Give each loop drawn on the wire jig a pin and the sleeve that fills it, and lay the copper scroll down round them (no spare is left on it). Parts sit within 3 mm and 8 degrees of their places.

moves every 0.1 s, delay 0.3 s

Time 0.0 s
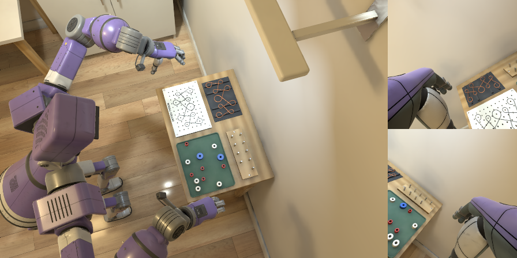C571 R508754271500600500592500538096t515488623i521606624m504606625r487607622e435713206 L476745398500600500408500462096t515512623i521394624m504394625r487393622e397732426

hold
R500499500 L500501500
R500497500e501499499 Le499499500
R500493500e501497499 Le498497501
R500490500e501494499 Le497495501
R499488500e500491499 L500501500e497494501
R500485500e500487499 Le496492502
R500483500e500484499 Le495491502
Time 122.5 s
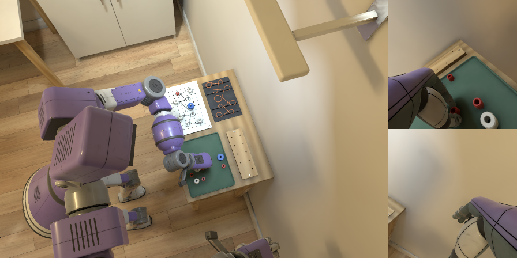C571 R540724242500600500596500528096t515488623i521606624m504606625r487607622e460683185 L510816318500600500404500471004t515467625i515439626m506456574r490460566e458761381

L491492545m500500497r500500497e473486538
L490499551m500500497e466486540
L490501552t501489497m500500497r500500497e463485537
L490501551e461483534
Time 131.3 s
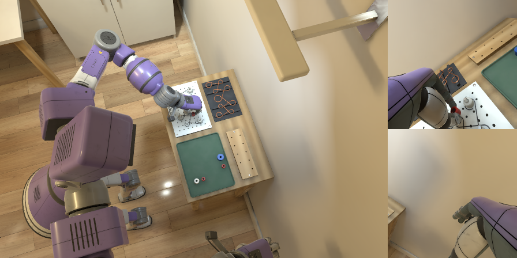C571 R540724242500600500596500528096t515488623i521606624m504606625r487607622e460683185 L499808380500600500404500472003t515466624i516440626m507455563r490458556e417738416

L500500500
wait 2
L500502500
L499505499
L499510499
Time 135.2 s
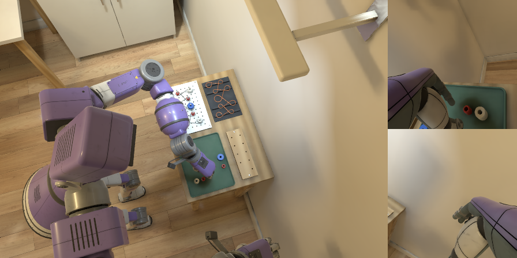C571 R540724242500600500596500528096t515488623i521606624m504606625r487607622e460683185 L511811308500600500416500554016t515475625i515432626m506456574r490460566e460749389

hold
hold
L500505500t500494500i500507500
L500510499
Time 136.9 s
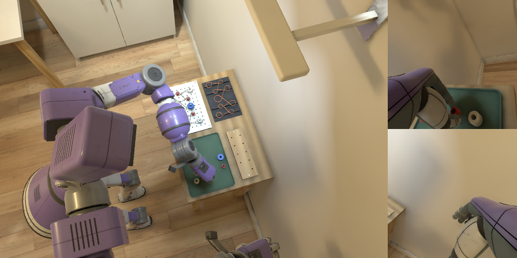C571 R540724242500600500596500528096t515488623i521606624m504606625r487607622e460683185 L511811308500600500415500553003t515467624i516442625m506456570r490460561e458749390

L487500546500482500500
L487500546500482500500m500500497r500499498
L487501546500481501500
L487501547501481501500m500500497r500499499e469493519
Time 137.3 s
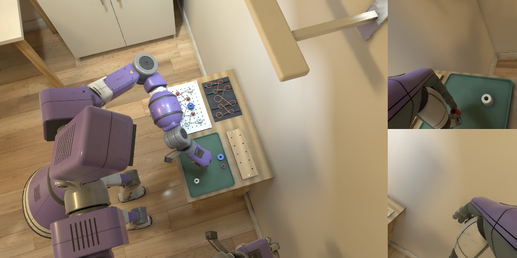C571 R540724242500600500596500528096t515488623i521606624m504606625r487607622e460683185 L505807327501600500404501529004t515467624i516442625m506456567r490459558e447748401

L487500546501481500500e470490518
L487500546500482500500
L486501546500482500500t502488496m500499499r500499499
L487500545501482500500
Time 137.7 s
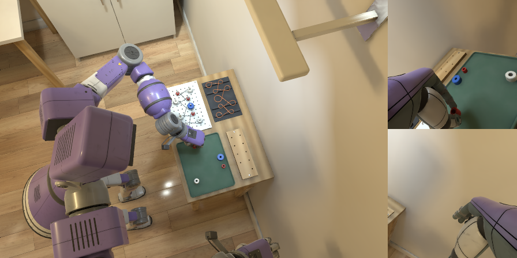C571 R540724242500600500596500528096t515488623i521606624m504606625r487607622e460683185 L500807346500600500400500502004t515467624i516442625m506456564r490458557e433745409

L489501540501483500500
L492504527500488500500
L496508514
L499506506
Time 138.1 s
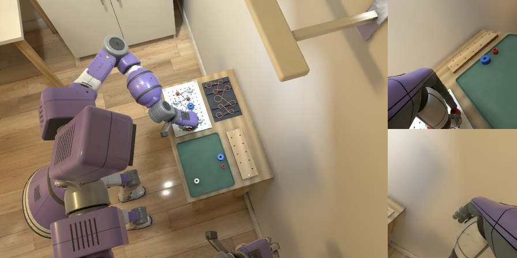C571 R540724242500600500596500528096t515488623i521606624m504606625r487607622e460683185 L494807365500600500403500476004t515467624i516442625m506455563r490457556e420742414

hold
L500500500
L500500499500499500500
hold
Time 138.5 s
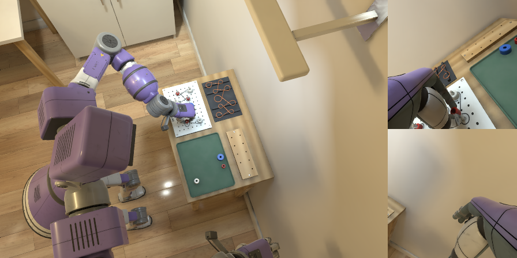C571 R540724242500600500596500528096t515488623i521606624m504606625r487607622e460683185 L493809369500600500404500472004t515467624i516442625m506455563r490457556e417742415

L500500500
L500501500
L500503500
L500507499
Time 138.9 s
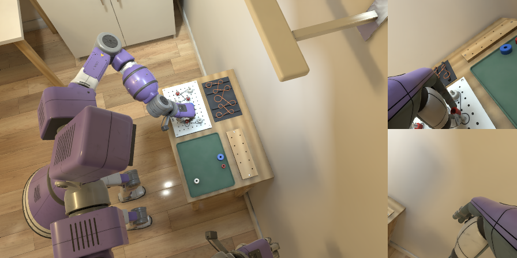C571 R540724242500600500596500528096t515488623i521606624m504606625r487607622e460683185 L493809369500600500404500471004t515467624i516442625m506455563r490457556e418742415

L500511499e504502499
L500513500
L500513500
L500513500
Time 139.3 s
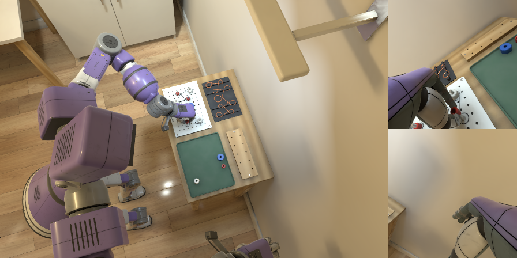C571 R540724242500600500596500528096t515488623i521606624m504606625r487607622e460683185 L493812369500600500404500471004t515467624i516442625m506455563r490457556e418743414

L500509500
hold
hold
hold
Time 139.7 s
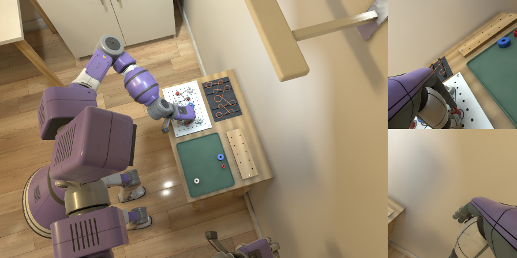C571 R540724242500600500596500528096t515488623i521606624m504606625r487607622e460683185 L493817369500600500404500471004t515467624i516442625m506455563r490457556e419745414

Lt501494499i501506499
L500501500t501500500i500501500
Lt500501500i500499500
Lt500501500i500499500
Lt500502500i500498500
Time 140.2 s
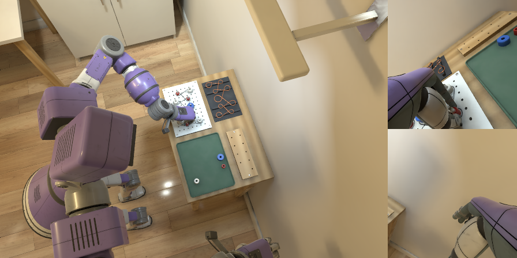C571 R540724242500600500596500528096t515488623i521606624m504606625r487607622e460683185 L493817369501600500404501471005t515468624i516441626m506455563r490457556e419745414

L500499500t500503500i500497500
L500491500t500509500i499490499m500502503r500501504
L501482501t500511500i499487499m500501504r500501505
L506473504t500508500m500501507r500501505
L510470508m500501507r500501505
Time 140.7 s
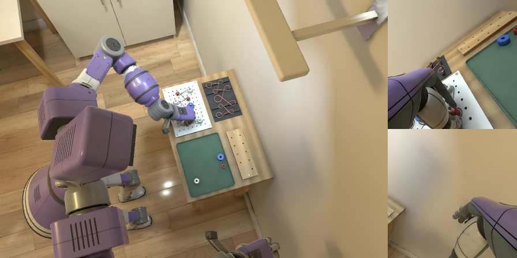C571 R540724242500600500596500528096t515488623i521606624m504606625r487607622e460683185 L493817369500600500404500471010t515471624i516438626m506455563r490457556e419744414

L513478511m500500506r500501505
L513490511m500500504r500501504
L509497508
hold
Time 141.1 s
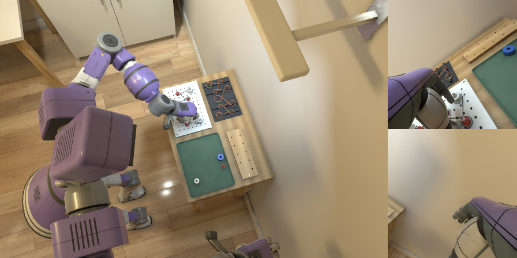C571 R540724242500600500596500528096t515488623i521606624m504606625r487607622e460683185 L496806371501600500404501471024t515480624i515426625m506457571r490459562e418740415

Lm500500501r500500501
hold
hold
L500500500t500503501i500495502
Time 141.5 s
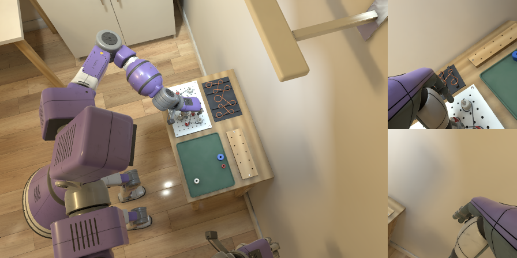C571 R540724242500600500596500528096t515488623i521606624m504606625r487607622e460683185 L499805374500600500404500471024t515481624i515426625m506457574r490460566e419739415

Lt499513502i499485502
Lt500523500i500477500
Lt500526498i500478498
Lt501519497i501484497
hold
Lt500504499
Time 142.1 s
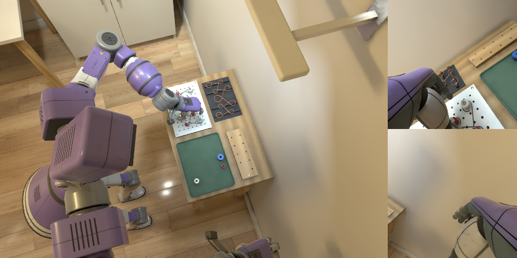C571 R540724242500600500596500528096t515488623i521606624m504606625r487607622e460683185 L499805373500600500404500471057t515502625i515403626m506457574r490460566e419739415

hold
Li500499500
L501500501t500490501i500505501
L504501504t500488501i500510501
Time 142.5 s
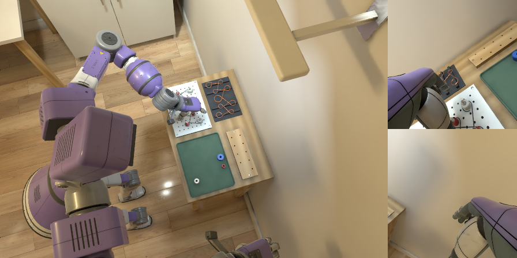C571 R540724242500600500596500528096t515488623i521606624m504606625r487607622e460683185 L499805374500600500404500471072t515512623i515395624m506457574r490460566e419739415

L509501508t500488501i500512501
L514502512t500491498i500509499
L519503516t500490493i499510491e508496499
L522503520t501487484i500511484
L524503522t501489489i500509490
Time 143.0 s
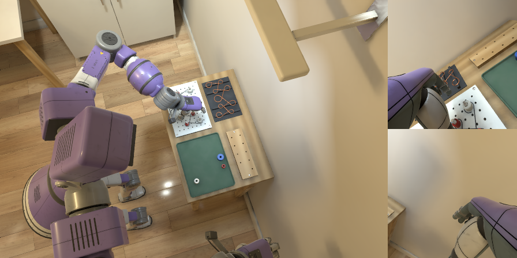C571 R540724242500600500596500528096t515488623i521606624m504606625r487607622e460683185 L501805376500600500404500471053t515500624i515408626m506457574r490460566e420739415

L524504522t499496499i500503499m500500499r500500499
L524503522t499499496i500501496m500499500r500501500
L523503522t499500497i500500498m500499500
L524504522t500496496i500503498m500500499r500500498
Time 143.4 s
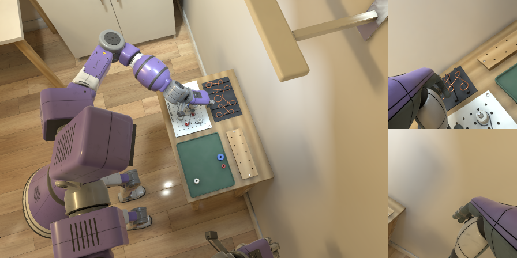C571 R540724242500600500596500528096t515488623i521606624m504606625r487607622e460683185 L510806384500600500404500471031t516485611i515420613m506457574r490460566e424738414

L524504522t501500497i501501497m500501500r500499500
L522505520t500500501i500501499
L518507517t500503499i500498498m500500501r500500501
L514511513t500499499i500499500
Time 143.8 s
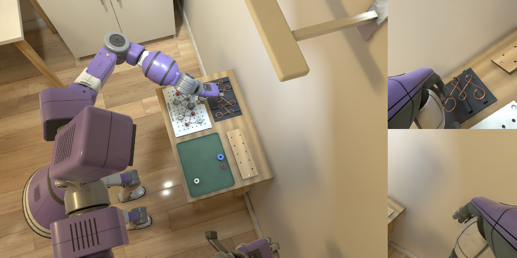C571 R540724242500600500596500528096t515488623i521606624m504606625r487607622e460683185 L522808395500600500404500471028t515483609i516423611m506456573r490460565e429739413

L509514508t500496498i500503499m500500498r500500498
L506517506t501500500i500500499m501500500r500501500e508504495
L503519502t500499500i500502499m500500499r500500499
L501517501t500502499i500498498m500500501r500500501
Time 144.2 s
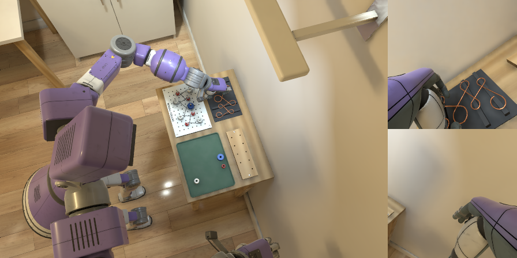C571 R540724242500600500596500528096t515488623i521606624m504606625r487607622e460683185 L528813401500600500404500471029t516483608i516422609m506456574r490460565e434742410

L499515500i500499499
L500509500
L500504500t500501500
hold
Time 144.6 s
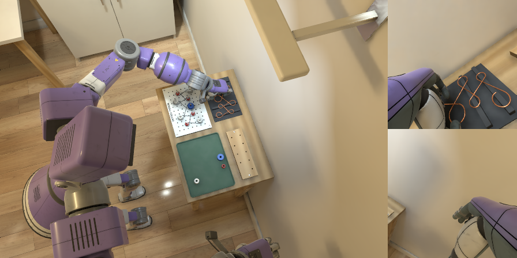C571 R540724242500600500596500528096t515488623i521606624m504606625r487607622e460683185 L529820401500600500404500471029t516483607i516422607m506457574r490460565e436744408

hold
L500504500t500498500i500502500
L500507500t501495499i501505500
hold
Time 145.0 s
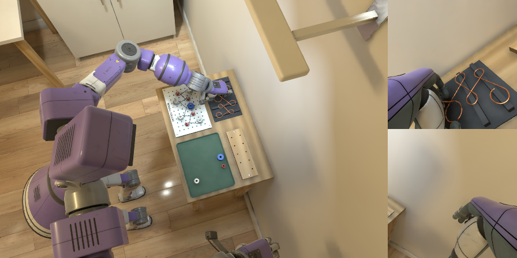C571 R540724242500600500596500528096t515488623i521606624m504606625r487607622e460683185 L529821401500600500404500471030t516484607i516422608m506457574r490460566e436745408

L500502500t501495500i501505500
Li500505500
Lt500502500i500501500
Lt499500499i500502499m500500499r500500499
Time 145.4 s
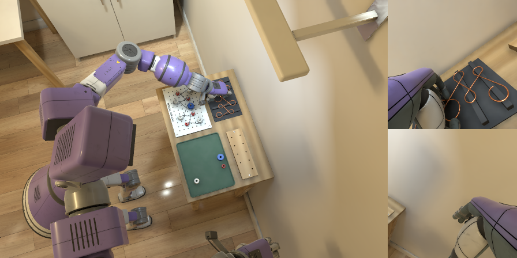C571 R540724242500600500596500528096t515488623i521606624m504606625r487607622e460683185 L529823401501600500404501471022t517479606i517427608m506457574r490460566e437745408

Lt500498499i501503499m500500497r500500497
hold
L500499500t500496499i500503499m500500497r500500497
L500496500i500504499m500500497r500500497
L500491500500501500500m500500497
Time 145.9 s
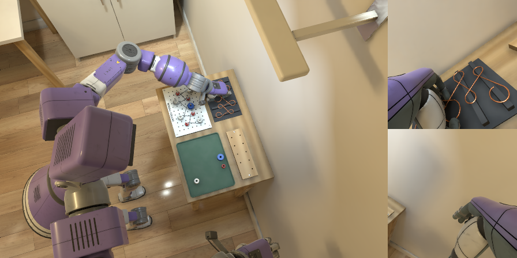C571 R540724242500600500596500528096t515488623i521606624m504606625r487607622e460683185 L529823401500600500404500471022t517479606i517428607m506456572r490460563e437745408

L500482500500508500500t501497500i501504500m500500497r500500497
L498474499500516500500
L484474495500519500500t501496500m500500497r500499498
L468480489500520500500
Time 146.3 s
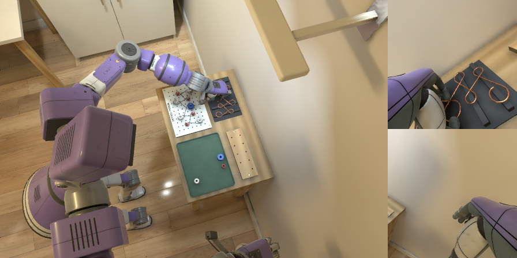C571 R540724242500600500596500528096t515488623i521606624m504606625r487607622e460683185 L529819401500600500403500476020t516478606i517429607m506456568r490460560e436743409

L456489486500520500500
L453497485500520501500i500504498m500499499r500499499
L452500484499520501500e465486510
L455501484499520501500
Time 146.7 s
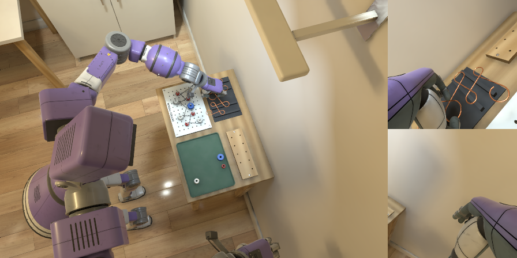C571 R540724242500600500596500528096t515488623i521606624m504606625r487607622e460683185 L515810397501600501400501508020t517478607i517430608m506456565r490459558e424737415

L464500488499520500500
L474501491500520501500
L487501496500522501500
L496501499500525501500
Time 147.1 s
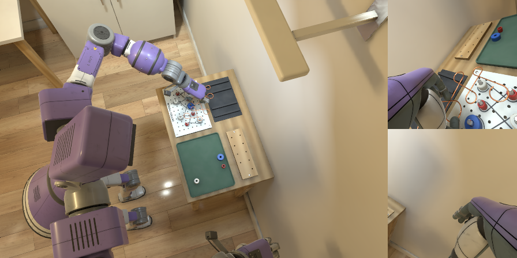C571 R540724242500600500596500528096t515488623i521606624m504606625r487607622e460683185 L498810391501600501407501536020t517478607i517430608m506455565r490458557e411732418

L501500500500529501500
L501500499500532500500
L500500499499534500500
L500500500499534500500
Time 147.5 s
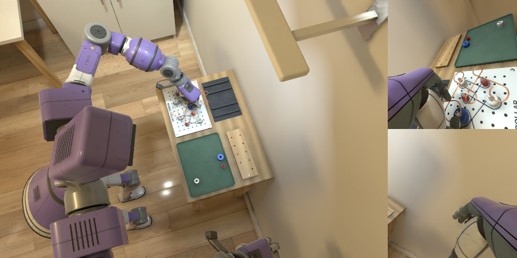C571 R540724242500600500596500528096t515488623i521606624m504606625r487607622e460683185 L496810390500600501427499568020t517478607i517430608m506455565r490458557e412733418

L500500500500535500500e527506494
L500500500501534500500
L500500500501534500500
L500500500500533500500
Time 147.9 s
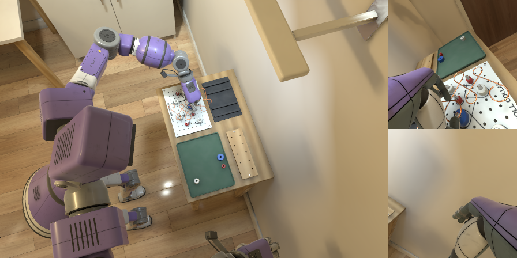C571 R540724242500600500596500528096t515488623i521606624m504606625r487607622e460683185 L496810390500600500469500595020t517478607i517430608m506455565r490458557e421736415

L500500500500534501500
L501500500501534501500e531501486
L501500500501533500500t499496498
L500500500500534500500
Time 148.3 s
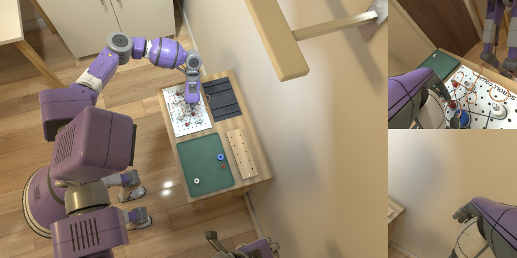C571 R540724242500600500596500528096t515488623i521606624m504606625r487607622e460683185 L496810390500600500517500599020t517478607i517430608m506455565r490458557e434739411

L499501500500534501500
L500500500501534500500
L501500500501533500500e520496487
L500500500501532500500
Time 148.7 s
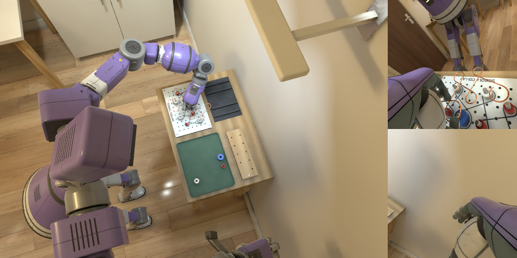C571 R540724242500600500596500528096t515488623i521606624m504606625r487607622e460683185 L496810390500600500562500578020t516478607i517429608m506455565r490458557e445740405

L500500500500529500500
L500500500500525500500
L500500500501518500500
L500500500501512500500
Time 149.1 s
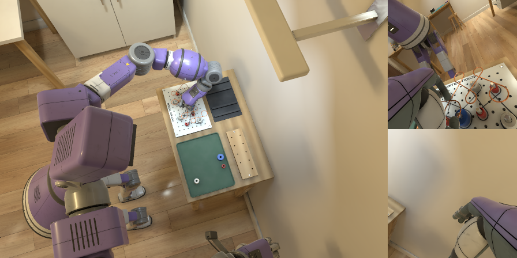C571 R540724242500600500596500528096t515488623i521606624m504606625r487607622e460683185 L496810390500600500590500543020t516478607i517429608m506455565r490458557e452738401

L500500500500506500500
hold
hold
L500505500499500501500
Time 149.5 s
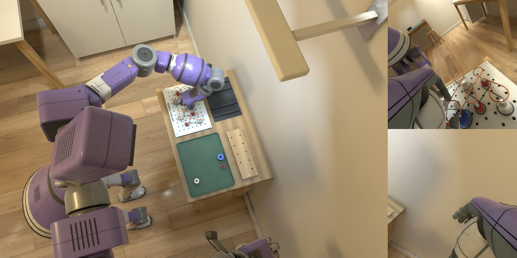C571 R540724242500600500596500528096t515488623i521606624m504606625r487607622e460683185 L496810390500600500596500529020t516477607i517429608m506455565r490458557e453738400

L499510500498501501500
L499513499498501501500
L500513500
L500512500
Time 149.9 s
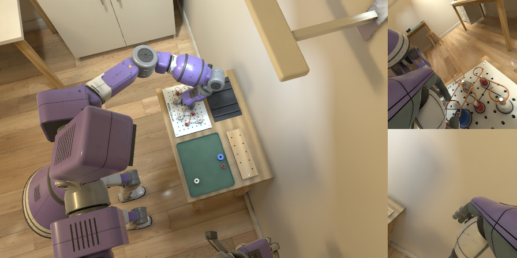C571 R540724242500600500596500528096t515488623i521606624m504606625r487607622e460683185 L496812390500600498596501528020t516478607i517429608m506455565r490458557e454739399

L500509500
L500506500
hold
hold
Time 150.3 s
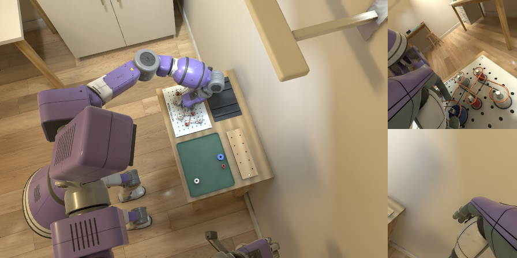C571 R540724242500600500596500528096t515488623i521606624m504606625r487607622e460683185 L496817390499600498596501528020t516477607i517429608m506455565r490458557e455742397

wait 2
L500500500499500500500
L500501500
L500503499
L500504499500499500500
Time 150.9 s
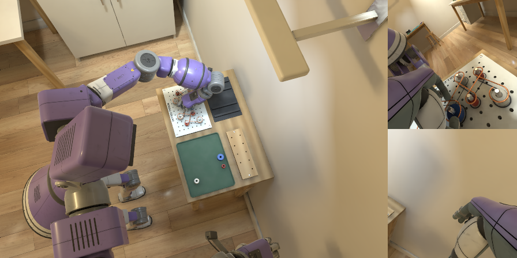C571 R540724242500600500596500528096t515488623i521606624m504606625r487607622e460683185 L496818390499600497596502528020t516477607i517429608m506455565r490458557e455743397

L500505500e502499498
hold
hold
hold
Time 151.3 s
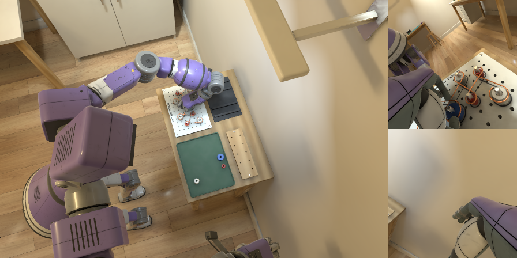C571 R540724242500600500596500528096t515488623i521606624m504606625r487607622e460683185 L496819390499600497596502529020t516477607i517429608m506455565r490458557e455743396

hold
L500503500
L500506500
L500507500
L500506500
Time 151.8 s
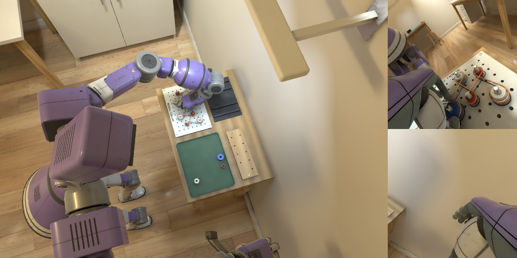C571 R540724242500600500596500528096t515488623i521606624m504606625r487607622e460683185 L496820390499600497596502529020t516477607i517429608m506455565r490458557e456743396

hold
hold
hold
L500501500t500498499i500502500
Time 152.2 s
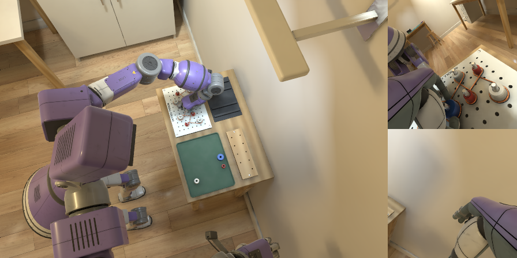C571 R540724242500600500596500528096t515488623i521606624m504606625r487607622e460683185 L496822390499600497596502529020t516478607i517429608m506455565r490458557e456744395

Lt500500501i500501500
Lt500501500i500499500
L500502500t500502500i500498500
Lt500503500i500497500
L500501500t499504500i499496500
Lt499508502i499492501m500501504r500501503
L500499500t499508502i499491501m500500506r500501505
L500494500t499507502i499493501m500501507r500501506
L500488500t500505501i500499500m500500505r500501505
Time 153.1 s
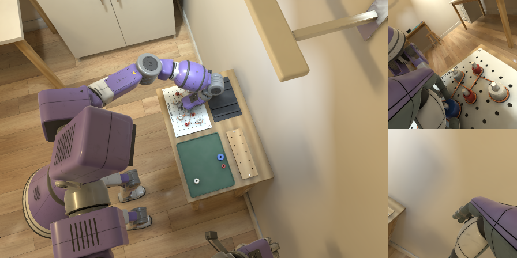C571 R540724242500600500596500528096t515488623i521606624m504606625r487607622e460683185 L496822390499600497596502529026t516481606i516425607m506456565r490458558e456744395

L500477500t500500499i500502500m500500504
L500468501t501498499r500500502
L501461503500499500500t501497499
L501459505500497500500r500500501e495479511
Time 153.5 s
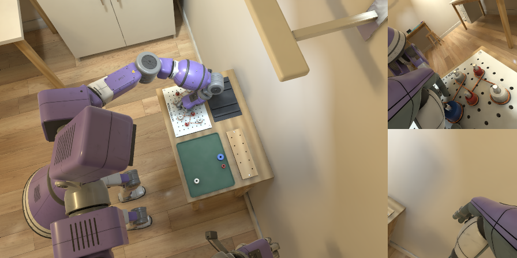C571 R540724242500600500596500528096t515488623i521606624m504606625r487607622e460683185 L496817390499600497596502529035t515488608i516420608m506456573r490460565e455742397

L501470505500491501500t500499500e495484508
L500486504500485501500
L500493503500482501500
L501494504500482500500
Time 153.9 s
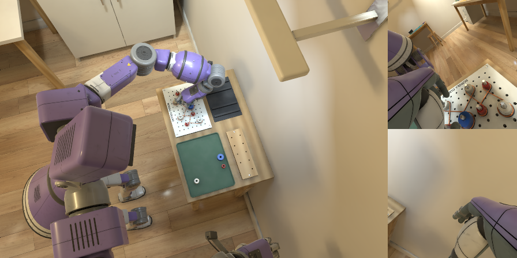C571 R540724242500600500596500528096t515488623i521606624m504606625r487607622e460683185 L496802391500600497594501535031t516485607i516421608m506456574r490460566e452734401

L501494504500482500500
L501494504500482500500
L501495504501482500500
L500495505500482500500
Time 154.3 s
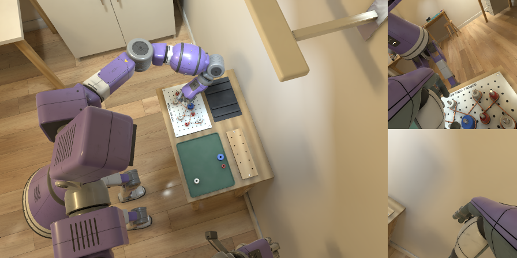C571 R540724242500600500596500528096t515488623i521606624m504606625r487607622e460683185 L496799393500600497582502558031t516485607i516421608m506456574r490460566e449734404

L500495505500482500500
L501494505500482500500e490495507
L501494505500483500500
L501494505500483500500
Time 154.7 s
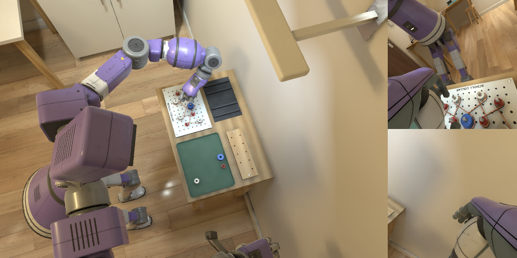C571 R540724242500600500596500528096t515488623i521606624m504606625r487607622e460683185 L496796395500600498563501577031t516485607i516421608m506456574r490460566e445734407

L501495505501482501500
L501495505501482500500
L500495505500482500500
L500494506500482500500
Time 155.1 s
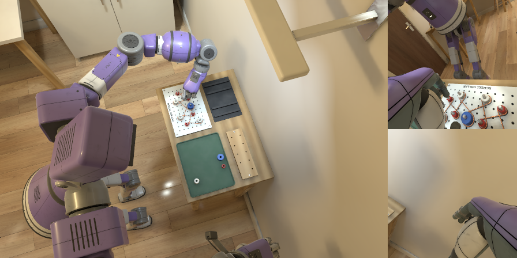C571 R540724242500600500596500528096t515488623i521606624m504606625r487607622e460683185 L497794397500600498544501590031t516485607i516421608m506456574r490460566e441732409

L501494505500482500500
L501495505500482500500
L501495505500482500500
L501494505500484500500e487494506
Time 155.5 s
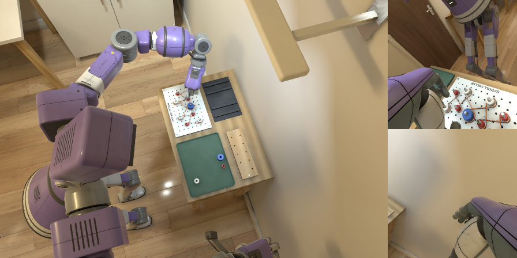C571 R540724242500600500596500528096t515488623i521606624m504606625r487607622e460683185 L497792399500600499519501598031t516485607i516421608m506456574r490460566e435731412

L501496504500487500500e489495504
L500497503500491500500e492496503
hold
L500500500500499500500
